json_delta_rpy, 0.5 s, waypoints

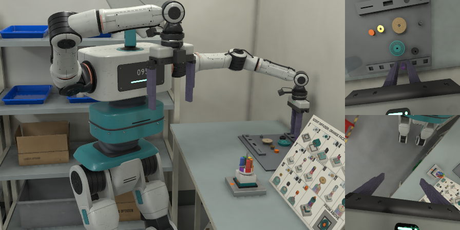R 431 -93 1166, 0 0 -100, 0 100 0, 128. L 311 743 839, 1 0 -100, -86 50 -1, 28. Base. Camera 1350 -830 1514, -74 60 -31, 62 78 1

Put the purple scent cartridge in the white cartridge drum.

{"right": {"position": {"x": 0.4, "y": -0.4, "z": 0.0}}, "left": {"position": {"x": -0.2, "y": 0.2, "z": 0.2}, "grip": 0.05}}
